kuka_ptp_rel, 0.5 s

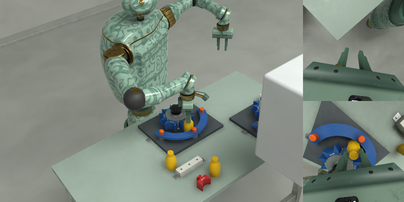R joints 94 47 -101 121 112 -96 78, 398 -185 90, 0 0 -100, 43 -90 0, 35. L joints 118 91 -113 127 124 -108 -5, 336 404 150, 0 -1 -100, -97 -24 0, 30. Torso joints 350. Base. Camera 1029 -1441 1244, -44 67 -59, 86 50 -8

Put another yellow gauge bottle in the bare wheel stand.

R: PTP_REL {A1 5.23, A2 2.19, A3 1.02, A4 1.29, A5 6.84, A6 -3.24, A7 -0.33}
R: GRIP(47.2)
L: PTP_REL {A1 0.01, A2 -0.04, A3 0.01, A4 0.05, A5 0.02, A6 -0.03, A7 0.10}
